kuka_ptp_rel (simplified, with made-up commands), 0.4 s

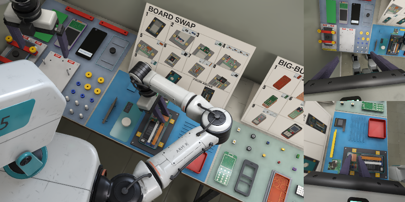R joints 91 45 -105 106 -98 101 -13, 413 -304 883, -12 -41 -91, -96 28 0, 25. L joints 131 25 -103 88 127 -97 61, 428 105 1168, 0 0 -100, 0 -100 0, 128. Torso joints 363. Base. Camera -85 -278 2031, 43 2 -90, 20 -98 7

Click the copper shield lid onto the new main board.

R: PTP_REL {A1 0.81, A2 1.58, A3 0.06, A4 1.51, A5 -0.39, A6 0.38, A7 -1.76}
R: GRIP(11.7)
